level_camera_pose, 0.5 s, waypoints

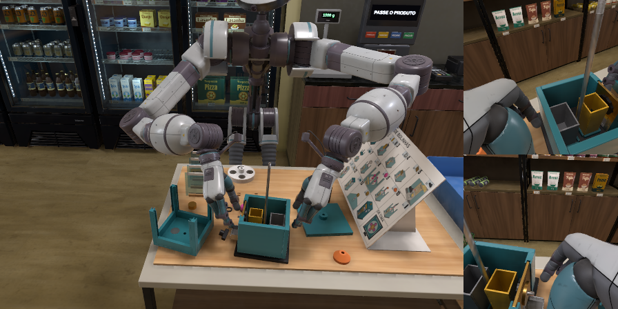R 13 663 790, 46 88 -8, -28 6 -96, 36, tips 19 19 153, 21 96 155, 9 54 87. L 204 653 784, -35 92 18, 18 -13 98, 35, tips 21 -20 153, 21 -96 155, 9 -55 93. Base. Camera 764, 1 50 87, 100 -1 0
R503666447546588492472506404036t500500500i500500500m500500500 L551663446465592518518487598035t500500500i500500500m500500500 B500500500

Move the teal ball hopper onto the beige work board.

R500665453540591493472505404034t502501501i500499500m500500506 L550663448464592518523490597035i500501500
